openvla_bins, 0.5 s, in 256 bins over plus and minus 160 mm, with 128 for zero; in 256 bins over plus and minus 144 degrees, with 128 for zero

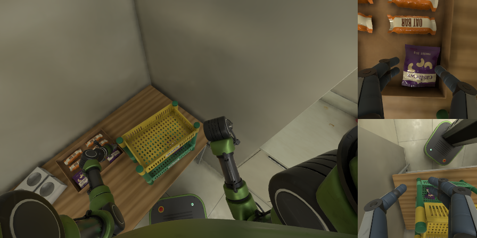R 175 102 755, 0 51 86, -67 64 -38, 44, tips 0 -31 146, 12 30 146, -12 30 147. L -434 211 1004, -25 27 93, 69 -62 37, 73, tips 0 45 146, 12 -45 147, -12 -45 147. Base. Camera 1021, 0 -51 -86

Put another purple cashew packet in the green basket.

128 128 128 128 128 128 89 128 128 128 128 128 128 128 128 128 128 134 138 128 128 128 148 128 128 128 128 128 128 128 128 128 128 128 128
